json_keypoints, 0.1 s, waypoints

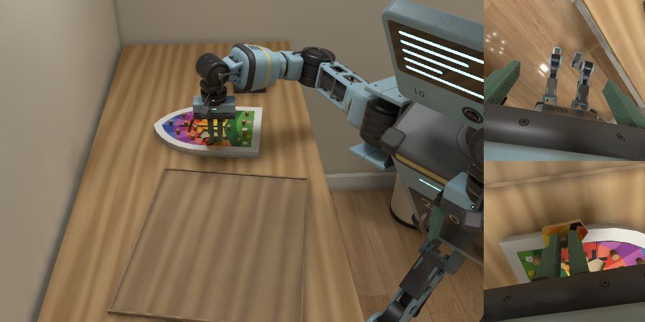R 256 -658 77, 0 1 -100, 75 -67 0, 11. L 350 107 289, 0 0 -100, 0 -100 0, 110. Base. Camera 1004 322 915, -52 -61 -60, -76 66 -1
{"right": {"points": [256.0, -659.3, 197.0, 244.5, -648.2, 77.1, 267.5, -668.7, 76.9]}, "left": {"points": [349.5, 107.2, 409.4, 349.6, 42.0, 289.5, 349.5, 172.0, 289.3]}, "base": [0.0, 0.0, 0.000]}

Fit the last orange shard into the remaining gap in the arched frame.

{"right": {"points": [223.6, -724.6, 196.4, 213.2, -717.6, 76.4, 235.5, -731.0, 76.5]}, "left": {"points": [349.4, 107.0, 409.8, 349.5, 41.9, 289.8, 349.4, 171.9, 289.7]}, "base": [-0.4, -0.2, 0.000]}
